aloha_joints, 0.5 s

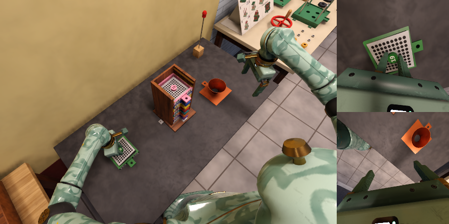R joints 79 35 -59 85 129 -141 8, 535 -232 299, -1 1 -100, 100 1 -1, 110. L joints 28 55 -38 90 96 -94 -38, 415 376 45, -3 -17 -99, -100 -9 5, 27. Torso joints 365. Base. Camera 136 169 895, 47 -6 -88, -16 -99 -1
[0.487, 0.964, -0.663, 1.571, 1.670, -1.640, -0.656, 0.24, 1.370, 0.616, -1.022, 1.491, 2.246, -2.460, 0.132, 1.00, 0.365, 0.000, 0.000, 0.000]

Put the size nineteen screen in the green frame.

[0.488, 0.917, -0.727, 1.595, 1.470, -1.646, -0.544, 0.12, 1.370, 0.616, -1.022, 1.491, 2.246, -2.460, 0.132, 1.00, 0.365, 0.000, 0.000, 0.000]
